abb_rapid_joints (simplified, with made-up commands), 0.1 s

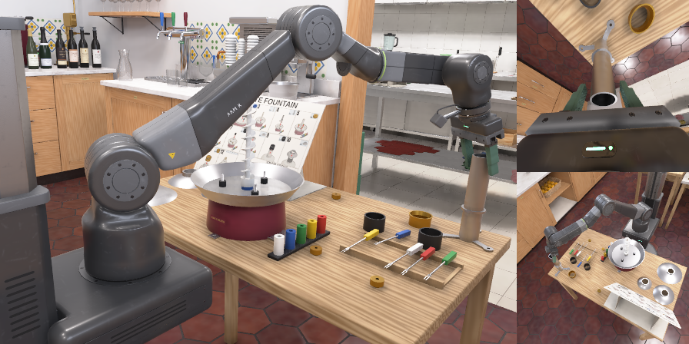R joints 25 62 31 -2 67 6, 746 -404 945, 29 -18 -94, 51 86 0, 62. Torso joints 399. Base. Camera -366 -697 1219, 72 63 -29, 67 -75 3
MoveAbsJ [25.2,62.2,31.0,-2.2,66.7,6.2], v10, fine, tool0;
g_MoveTo 61.8;
Set_torso [399.2];
Set_base [0.0,0.0,0.0];

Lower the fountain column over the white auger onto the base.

MoveAbsJ [25.2,62.2,31.1,-2.2,66.7,6.2], v20, fine, tool0;
g_MoveTo 21.8;
Set_base [0.2,0.1,0.0];
